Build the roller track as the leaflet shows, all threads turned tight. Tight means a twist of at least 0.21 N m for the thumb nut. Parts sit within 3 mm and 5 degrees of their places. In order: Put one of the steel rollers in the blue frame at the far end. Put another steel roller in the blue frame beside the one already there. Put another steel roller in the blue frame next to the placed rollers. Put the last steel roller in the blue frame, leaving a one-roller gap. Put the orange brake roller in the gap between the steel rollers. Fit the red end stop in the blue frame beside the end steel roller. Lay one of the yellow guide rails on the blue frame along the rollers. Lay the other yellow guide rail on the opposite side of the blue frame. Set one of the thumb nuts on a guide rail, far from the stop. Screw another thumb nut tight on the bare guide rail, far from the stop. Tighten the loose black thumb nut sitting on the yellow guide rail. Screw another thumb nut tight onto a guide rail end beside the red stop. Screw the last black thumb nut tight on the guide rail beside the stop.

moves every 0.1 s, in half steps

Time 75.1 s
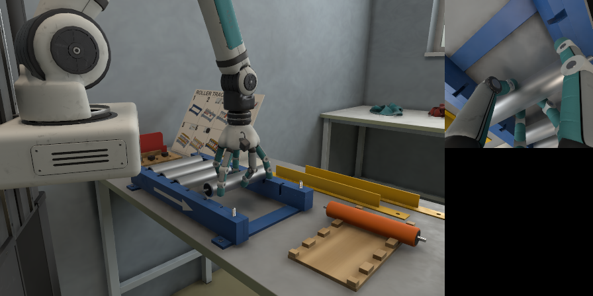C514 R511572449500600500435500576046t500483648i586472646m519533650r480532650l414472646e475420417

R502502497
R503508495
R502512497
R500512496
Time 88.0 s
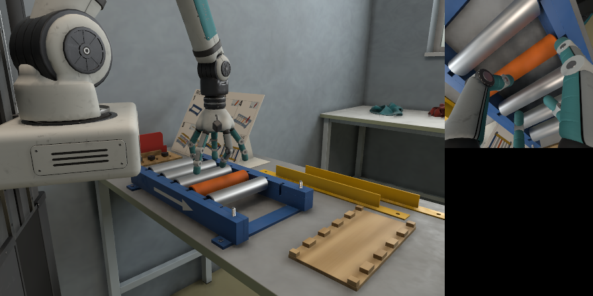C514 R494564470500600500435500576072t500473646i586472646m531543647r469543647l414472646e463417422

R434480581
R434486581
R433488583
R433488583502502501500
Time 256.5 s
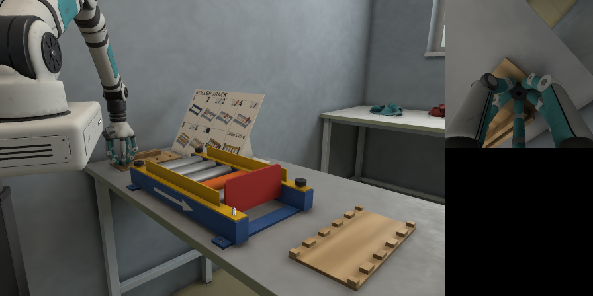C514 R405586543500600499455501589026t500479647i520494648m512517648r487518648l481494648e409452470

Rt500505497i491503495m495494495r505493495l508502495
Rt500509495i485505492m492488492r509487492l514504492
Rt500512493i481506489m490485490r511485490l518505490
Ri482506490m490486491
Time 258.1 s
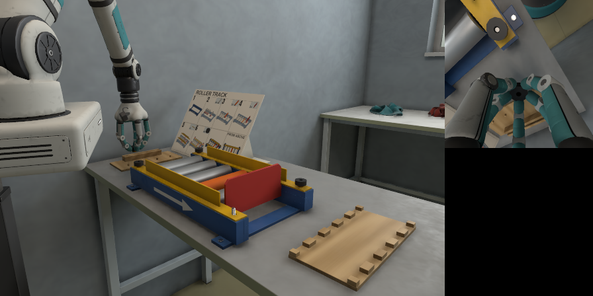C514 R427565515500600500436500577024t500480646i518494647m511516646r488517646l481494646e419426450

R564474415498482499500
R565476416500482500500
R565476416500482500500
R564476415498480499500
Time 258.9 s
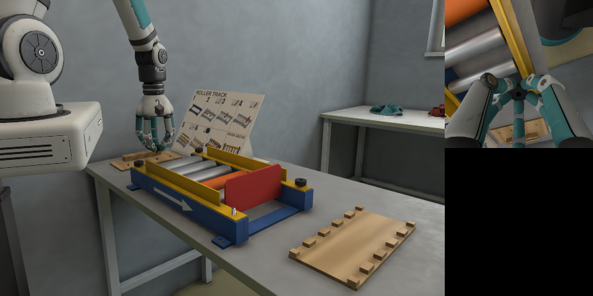C514 R454556478500600500417499556024t500480646i518494647m511516646r488517646l481494646e428412424

R565482413498480499500
R565484413498482499500
R564486415499482497500
R566488414499480497500m492486492r509484491
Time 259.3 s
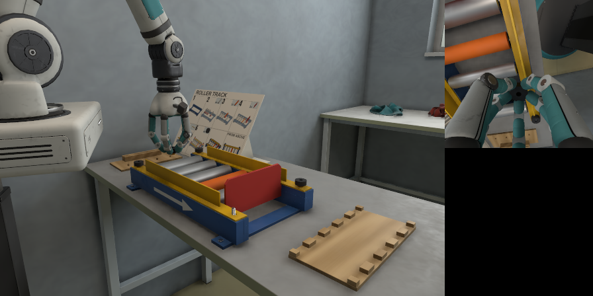C514 R468553460500600501410500544024t500480646i518494647m511516646r488517646l481494646e430408413

R565488413498480499500
R565490413498482499500
R566492414498482499500
R568496413498480499500
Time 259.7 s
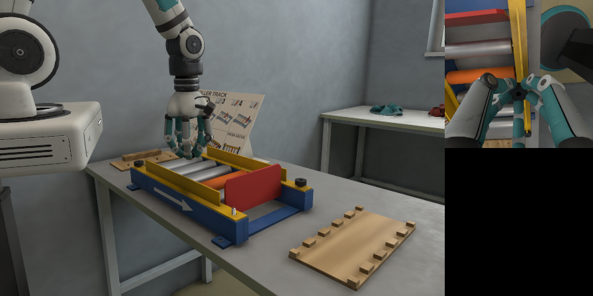C514 R483551439499600501404499529024t500480646i518494647m511516646r488516647l481494646e432407404

R568500413498480499500
R568504413498480499500
R566510414498480499500
R565518416498482499500
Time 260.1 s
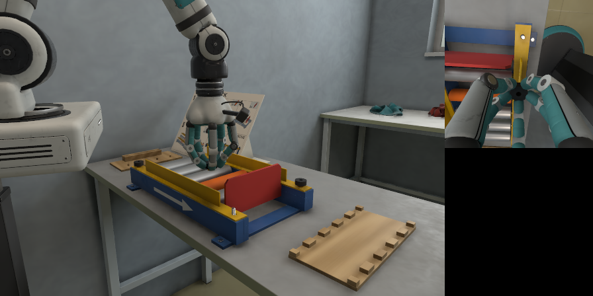C514 R495553423499600501401499516024t500480646i518494647m511516646r488516647l481494646e437408402

R562530418498482499500
R553544432499486497500
R539552449499490497500
R522548469498494499500
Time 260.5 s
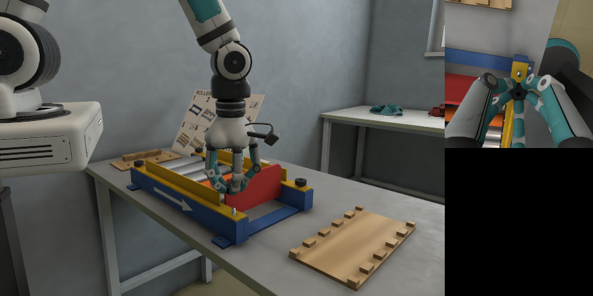C514 R505562410499600501400499507024t500480646i518494647m511516646r488516647l481494646e451413399

R510536488498496499500
R502518497m493486492r510485490l517506491
hold
hold
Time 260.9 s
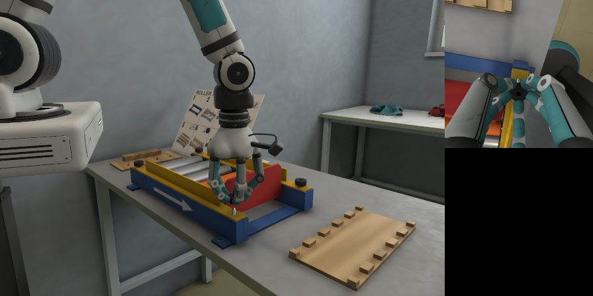C514 R506566410500600500400500506024t500480646i518494647m511516646r488516646l482494647e456415400

R498500499
hold
R498502499
R497508498501500498500
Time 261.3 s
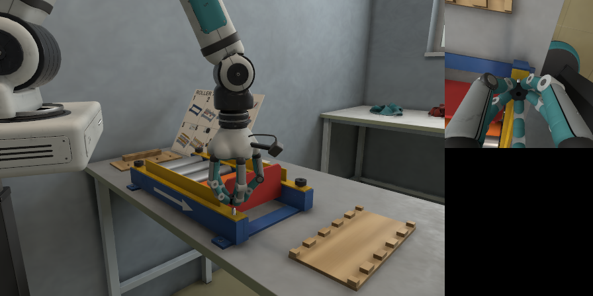C514 R506567410500600500400500506024t500480646i518494647m511515646r488517646l482494647e456415400

R497514498
R499516497
R499516497
R498514499
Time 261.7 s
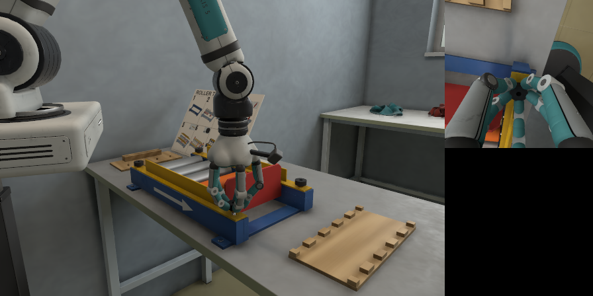C514 R506571410500600500400500506024t500480646i518494647m511515646r488517646l482494647e460418401

R498510499
hold
hold
Rm491487491r508484490
hold
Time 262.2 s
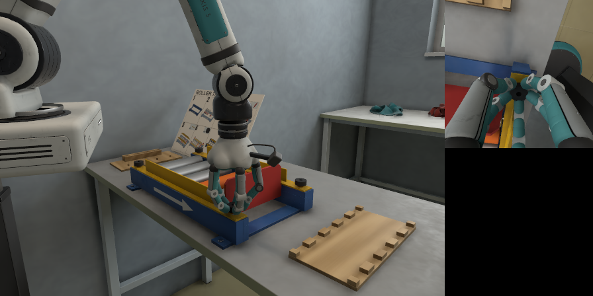C514 R506571410500600500400500506024t500480646i518494647m511516646r488517646l482494647e460418401

R499500497503516499500i485507491m492487492r508485491l516505491
R499500497506542502500
R499500497508568505500t500509495i486507492m493488493r507485492l515504492
R499500497511586509500r505484492
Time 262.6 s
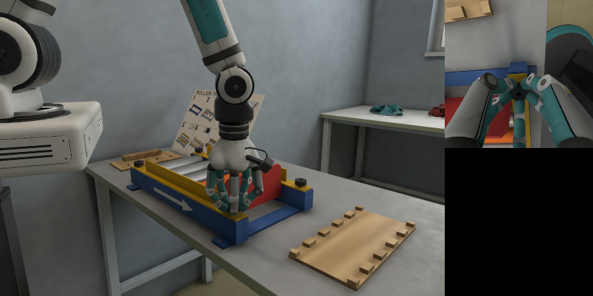C514 R506571409499600505408497540024t500480646i518494647m512516646r488517647l481495647e460418399

R499500497510580511500m493489493l515503492
R499500497507552507500i487507493
R498500499502528504500
R498500499501522503500
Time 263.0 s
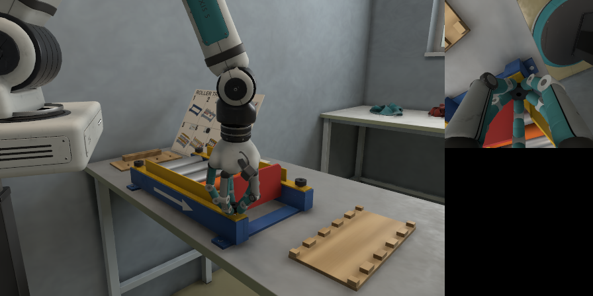C514 R506571409497599510428491569024t500481645i518495646m511516646r488517647l481494647e461418398

R500500500501520503500
R500500500502520501500t500508496i487506493r507485491
R498500499504538505500
R499500497506572513500
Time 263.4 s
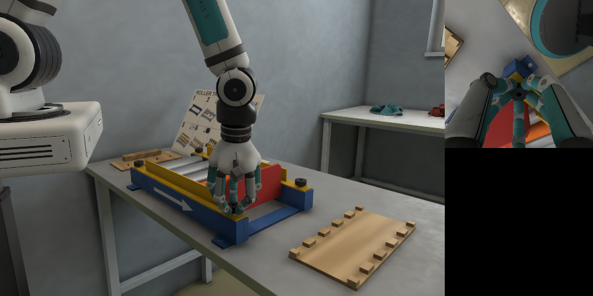C514 R506571409496599512448488585024t500481645i518495646m511516646r488517647l481495647e461418397

R499500497507598519500
R499500497506608520500
R499500497504604519500
R500500500500594519500t500507497m492487492l513503493
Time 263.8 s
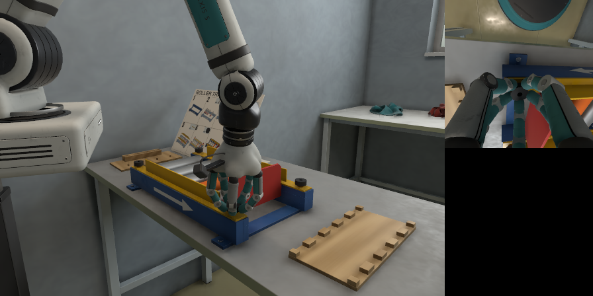C514 R506571409494598518523483596024t500481645i519494647m512517647r488518647l482495646e463419395

R500500500497592519500
R500500500497598519500
R500500500496602521500
R500500500496604521500i486508492m490488492l512502495
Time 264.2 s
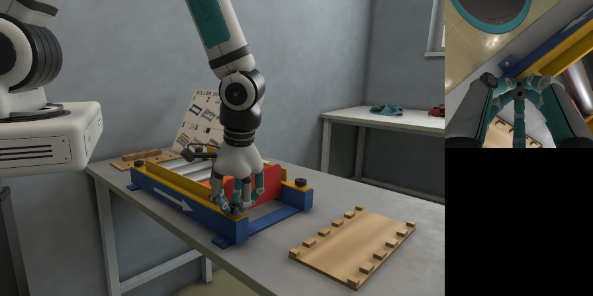C514 R506571409494598519583495556024t500480646i519493648m513516647r489517646l482495645e463419395

R498500499494604520500
R498500499494604520500
R498500499496604521500
R498500499496606521500
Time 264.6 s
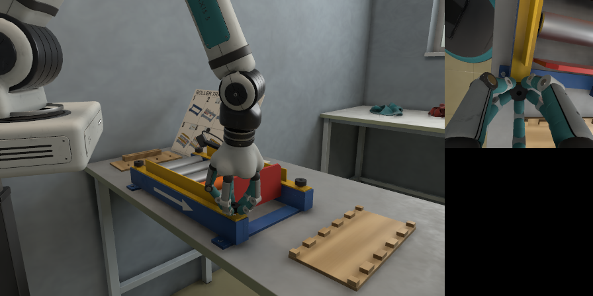C514 R506571409494598519598510482024t500479647i519493648m512515646r489515645l482493646e463419395

R498500499495606523500t500510495i485509490m491490493r504487494
R497500501495604523500
R497500501494604520500
R498500499494604520500i486507492m494491495r506489495l512506494
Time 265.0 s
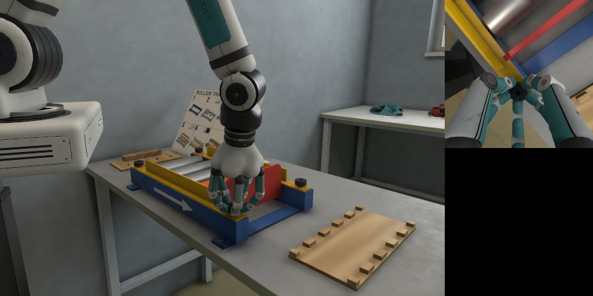C514 R506571409494598519555519419023t500478647i518494647m510515645r487514645l481492647e463419395

R498500499496604521500
R497500501495606523500m496491496r507490495l513507493
R497500501493606522500
R497500501494604520500
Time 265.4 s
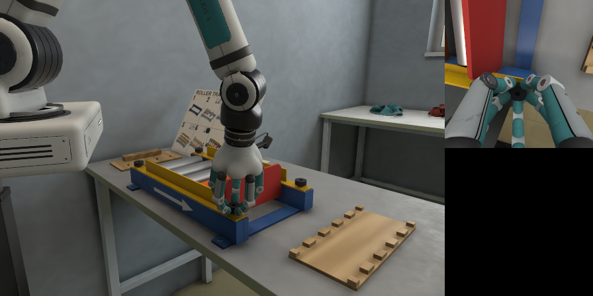C514 R506571409494598519479517404024t500479647i517494646m510515645r487515646l480493648e463420395

R497500501494604520500t500511494i487506493m497491496r508489493l515506491
R497500501496604521500
R497500501496604521500
R497500501495606523500m496490496r507487492l517504491
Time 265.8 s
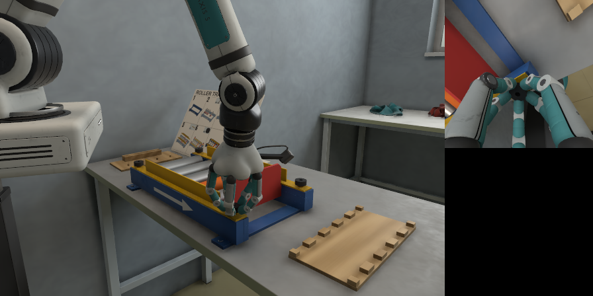C514 R506571409494598519416506446024t500480646i517494646m511515645r488517647l480494648e463419395

R497500501495606523500
R497500501494596520500
R497500501496580517500t499509496i489506494r507485492
R499500502498554511500
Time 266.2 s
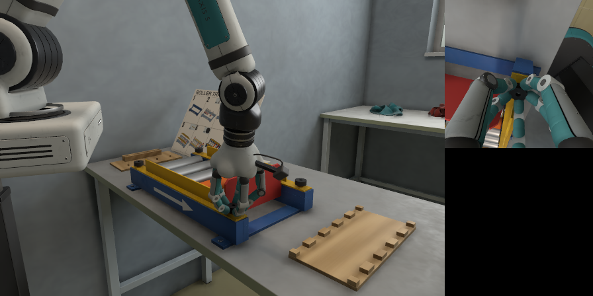C514 R506571409494598519401492508024t500481645i517494646m511516646r487517647l480495647e463419395

R499500502501524506500
hold
R499500502502500501500t499508496m495489494r507484490l517503490
hold
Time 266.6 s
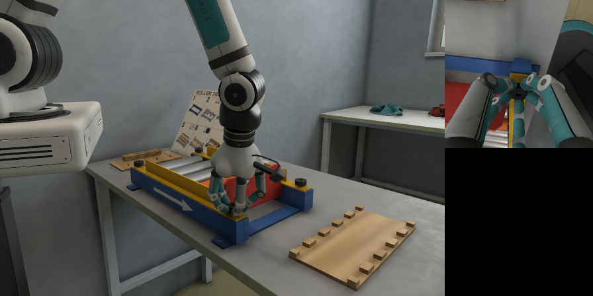C514 R506571409494598519401491515024t500481645i517494646m511516646r488517647l480495647e463419395

hold
hold
R498498499500500500500
Rt499508497i490506495l517503491
hold
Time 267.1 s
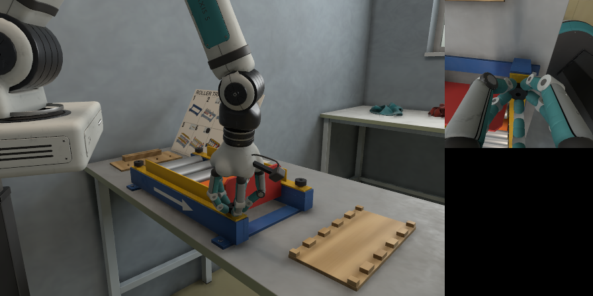C514 R506571409494598518402491515024t500481646i517494646m511516646r488517647l480494647e463419395

hold
R498498499500500500500
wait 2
Rt499508496i491506495r507483490l518504489
Rt499506497i493504497m496493496r505488493l513503493
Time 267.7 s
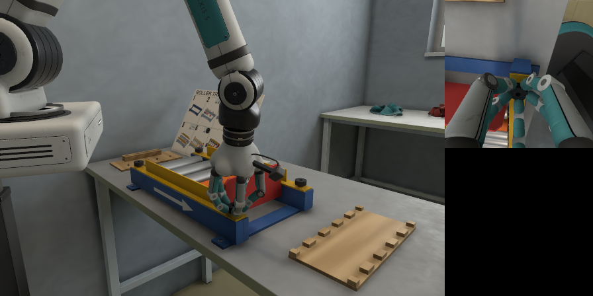C514 R506571409495598518401492515024t500481646i517494646m511516646r488517647l480494647e463419395

R498500499503498502500t500502499i498501499m499498499r501496498l504501498
R500500500506498502500t500499500i501500500m501500500r500501500l499500500
Rm501500500
R497500501503494499500t500499500m501500500r499500500l499499500
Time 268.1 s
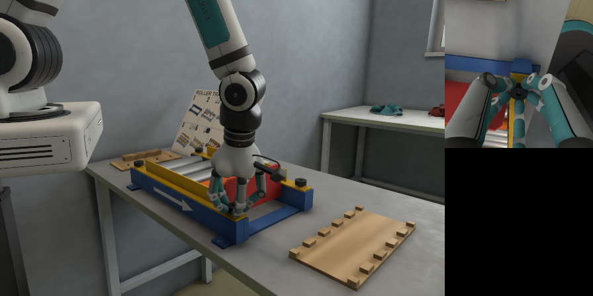C514 R506571409494598520401491514028t500479646i519494646m512518647r487519648l479494648e463419394

R497500501503468495500t500499500i501500500m501500500r499500500
R497500501505442489500t500496500i503499500m502502500r498502500l497499500
R498500499505418484500t500493500i507497500m504505499r497504499l494498499
R498498499506404480500i508496500m504505499l495498499
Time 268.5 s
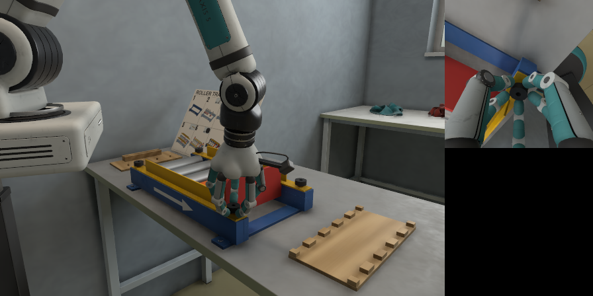C514 R506572409493598519406500466035t500474646i523493646m514521646r485521647l476493647e464420395

R498498499508398479500t500497500i506497500m503503500
R498498499508396479500i502499501m501501501l499499500
R499498497507396478500t500501501
R499498497507396478500
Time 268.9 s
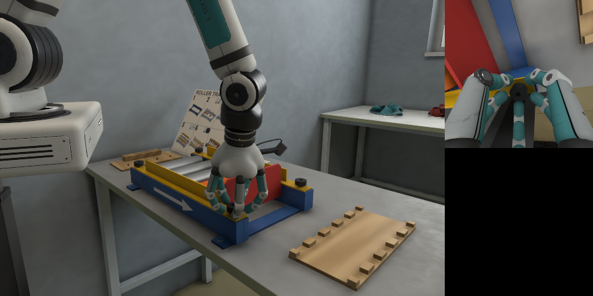C514 R506571409493598520456515411039t500473646i527491647m516523647r484523647l475491646e463419395

R497498498508396479500
R498498499508396479500
R498498499507396478500
R498500499507396478500
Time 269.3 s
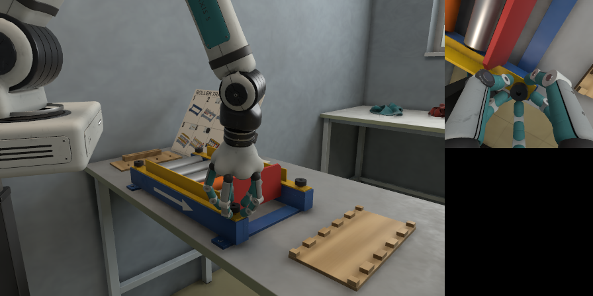C514 R506571409494598520533521408039t500473647i527491647m516523647r484523647l474491647e463419395

R498498499508396479500
R499498497507396481500
R499498497507398478500
R498500499507398478500
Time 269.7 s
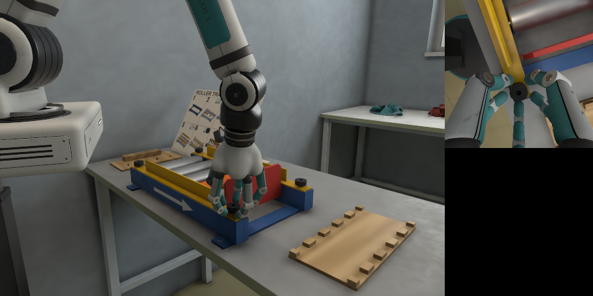C514 R506571409494598520590514458039t500473647i527491647m516523647r484523647l474491647e463419394

R498498499507396478500
R498498499507396481500
R498498499507396481500
R498500499507396478500
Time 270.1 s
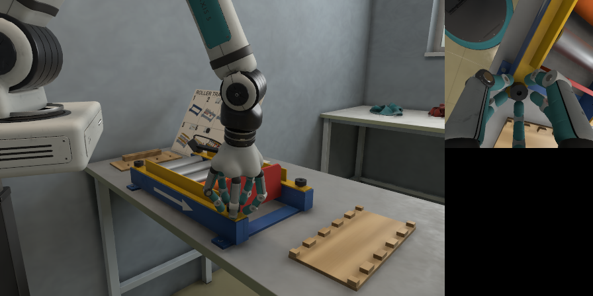C514 R506571409493598520594500534039t500473647i526492647m516523647r484523647l474491647e463420395

R498498499507396478500
R497498498507396478500i501499500
R498498499508396479500
R498500499508396479500
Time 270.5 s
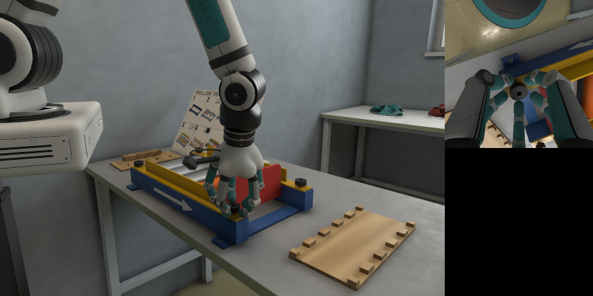C514 R506571409493598520543485589039t500473647i526491647m516523647r484523647l474491647e463419394

R498500499507396478500
R498500499507398478500
R498498499507398478500
R497500498506396480500
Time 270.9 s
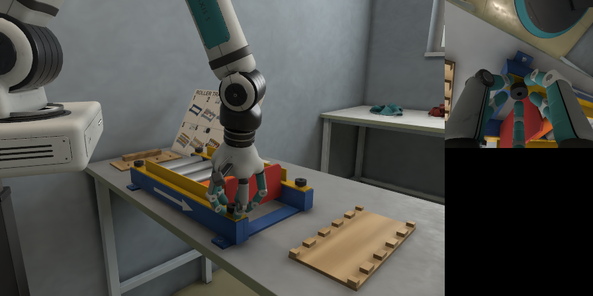C514 R506571409494598520467479592038t500473647i526491647m515522647r484523647l474491647e463419394

R498500499506396480500m502500500
R498500499506410483500m501500500
R498500499507428485500
R499498497504456490500
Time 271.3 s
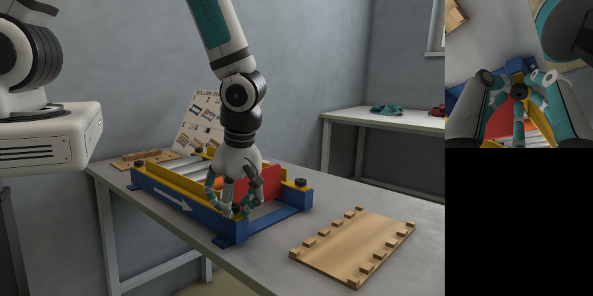C514 R506572409493598520419483555039t500473647i526491647m516522647r484523647l474491647e464420395

R499498497500482496500
R498498499
hold
hold
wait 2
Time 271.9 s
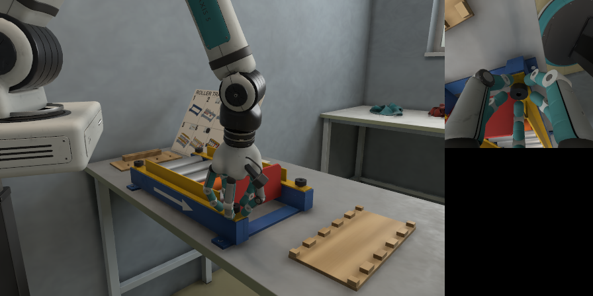C514 R506572409494598519416484552039t500473647i526491647m516522647r484523647l474491647e463420395

hold
R497500498
hold
R498498499
hold
Rt500504500i497501500m498498500r502498500l503501500
Rt500506500i495502500m497496500r503496500l505502500
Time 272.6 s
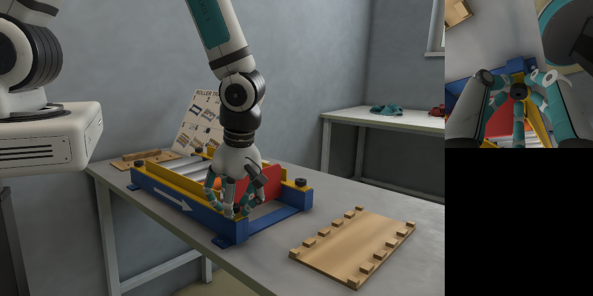C514 R506572409493598519416484553038t500474647i526491647m516522647r484522647l474491647e463420395

Rt500506500
Rt500506500i495502500m497496500r503496500l505502500
R498500499501510503500t500506500i495502500m497496500r503496500l505502500
R498500499498536506500t500501499i495502500m497496500r503496500l505502500
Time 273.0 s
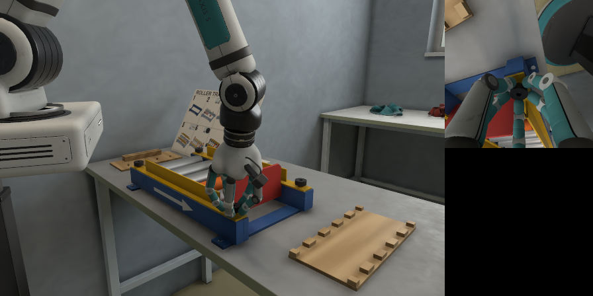C514 R506572409493598520418483555027t500480648i521493647m513518647r487518647l479494647e464420395

R497500498497564512500i499500500m499500500r503495500l500500499
R496500500494586517500t500506497i495501497m497496497r502496497l505501497
R497500501493598522500t500510496i490503495m493492495r505492495l510502495
R498500499493602522500t500514494i486505492m491488492r508489492l516504492
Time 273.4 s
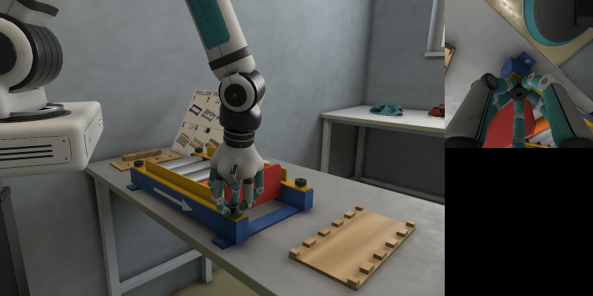C514 R506572409493598520473479594025t500480647i519493647m513516647r489517646l480494646e464420394

R497500498493604522500m490489492
R496498500492604521500i486505492m490488492r507488493l514503493
R496498500493604522500m489488492
R497498501493604522500l513502494
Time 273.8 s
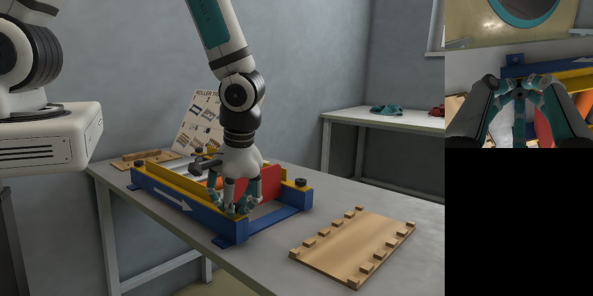C514 R506572409494598519540485590024t500481647i519494647m514516647r490516646l481495646e463420395

R497498501493604522500
R497498501493604522500i485505492m488489492r505489495l513501495
R497498501495604523500
R497498501495604523500
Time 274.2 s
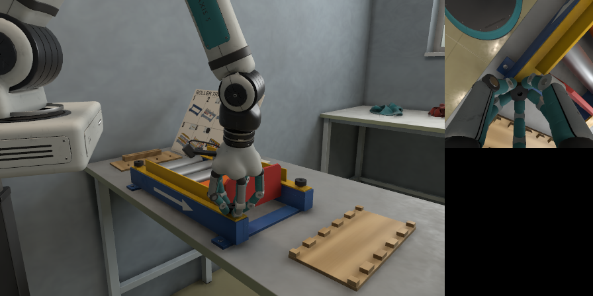C514 R506572409494598519593499537023t500481647i520494647m514516647r490516645l481494646e463420395

R497500501495604523500
R497500501496604521500
R497500501496604521500i484505491r504491496
R497500501495604523500
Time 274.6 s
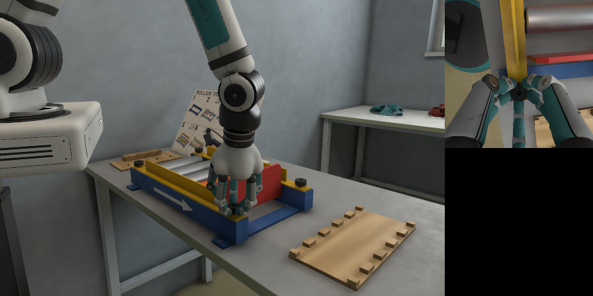C514 R506572409494598519591513461022t500480648i520494647m513515646r489515645l481493647e463420395

R497500501495604523500
R497500501495604523500m490492494r505493497l514503493
R496500500495604523500
R496500500495604523500
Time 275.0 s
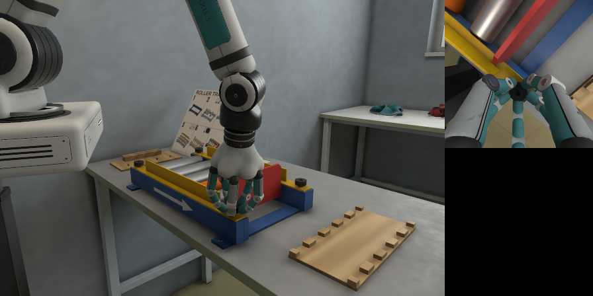C514 R506572409494598519536520409022t500480648i519494647m511515645r488514645l480493647e464420395

R496500500496604521500i485503492m492493496r507494497l515504492
R496500500496604521500
R496500500495604523500
R497500501495604523500i486502493m493493496r508493495l517504491
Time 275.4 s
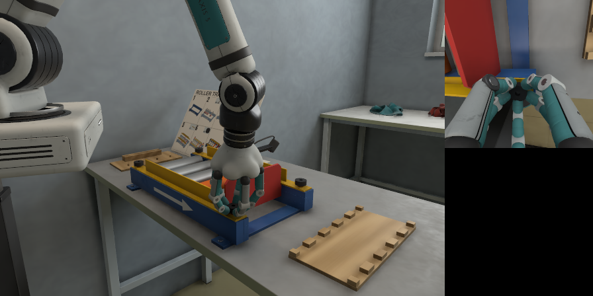C514 R506572409494598519451514414023t500480648i518494646m510515645r487515646l480493648e464420395

R497500501493604522500
R497500501494604520500
R497500501496604521500
R497500501496602521500i487500494m494492496r510491494l518503490
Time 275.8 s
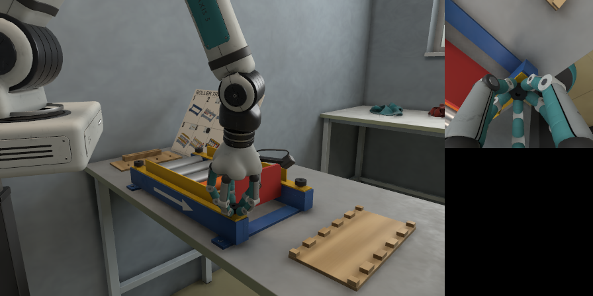C514 R506572409494598519407502464023t500481647i518495645m510516645r487516647l479494648e463420395

R497500501495588518500
R497500501498568515500
R497500501499540509500
hold
